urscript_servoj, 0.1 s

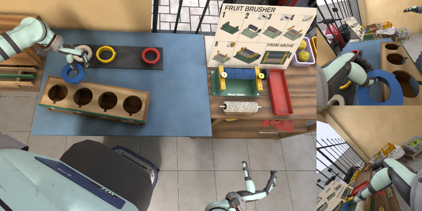R joints -35 34 2 133 118 45 -19, 337 -415 253, 98 19 -6, 19 -98 -5, 81, tips 13 -10 103, 18 89 104, 3 89 105. L joints 15 66 -22 92 135 -77 -5, 377 319 160, -41 -41 -81, -76 65 5, 15, tips 12 -21 104, 18 -49 105, 3 -49 105. Torso joints 320. Base. Camera 162 -100 896, 30 10 -95, 48 -88 6
servoj([-0.6092, 0.5975, 0.0297, 2.3297, 2.0563, 0.7851, -0.3243]) # right
rq_move(0) # right
set_thumb([0.013, -0.010, 0.103]) # right
set_index([0.018, 0.089, 0.104]) # right
set_middle([0.003, 0.089, 0.105]) # right
servoj([0.2539, 1.1561, -0.3850, 1.6016, 2.3529, -1.3516, -0.0854]) # left
rq_move(206) # left
set_thumb([0.012, -0.021, 0.104]) # left
set_index([0.018, -0.049, 0.105]) # left
set_middle([0.003, -0.049, 0.105]) # left
set_torso([0.320])
set_base([0.000, 0.000, 0.0000])

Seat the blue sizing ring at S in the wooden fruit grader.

servoj([0.2641, 1.1730, -0.4097, 1.5968, 2.4413, -1.5003, -0.1564]) # left
rq_move(252) # left
set_thumb([0.014, -0.035, 0.101]) # left
set_index([0.017, -0.043, 0.103]) # left
set_middle([0.003, -0.044, 0.103]) # left
set_base([0.000, 0.000, -0.0001])
